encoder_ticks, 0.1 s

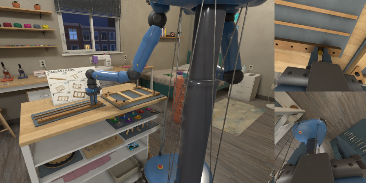R joints -4 -32 138 0 -107 4, 235 -205 115, 0 0 -100, 0 -100 0, 94. L joints 74 18 76 0 -94 -40, 211 664 41, 0 0 -100, 56 -83 0, 17. Torso joints 747. Base. Camera -859 448 472, 94 -11 -31, -12 -99 -1
2003,1686,3621,2048,836,2095,94,2888,2254,2913,2049,975,1594,17,747,0,0,2048

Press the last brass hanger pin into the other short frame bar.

2003,1686,3621,2048,836,2095,94,2888,2254,2914,2048,975,1594,0,747,0,0,2048
